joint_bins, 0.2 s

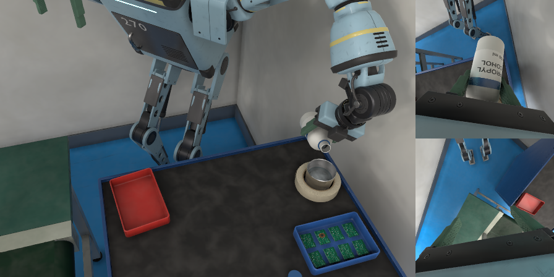R joints 158 6 -91 74 -51 103 -108, 432 13 1227, 0 0 -100, 0 100 0, 110. L joints 21 131 -54 89 -15 74 144, 236 617 957, -13 -45 -88, -32 87 -39, 59. Torso joints 397. Camera 978 713 1699, -59 -33 -74, -49 87 0

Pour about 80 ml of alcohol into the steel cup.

128 128 128 129 128 128 128 255 112 122 138 117 127 145 134 107 128
